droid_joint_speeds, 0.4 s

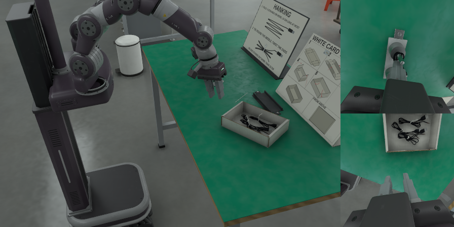R joints 25 22 25 79 0 42 -65, 502 -393 190, 18 -8 -98, 63 -76 18, 29. L joints -12 55 18 55 0 39 102, 625 72 57, 21 -4 -98, 98 1 21, 0. Torso joints 690. Base. Camera 120 -1386 838, 17 81 -56, 97 -25 -7

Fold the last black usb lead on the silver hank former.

[0.00, 0.00, 0.00, 0.00, 0.00, 0.00, 0.00, 0.69, 0.00, 0.02, 0.01, -0.01, 0.00, -0.03, 0.00, 1.00, 0.000, 0.000, 0.000, 0.000]
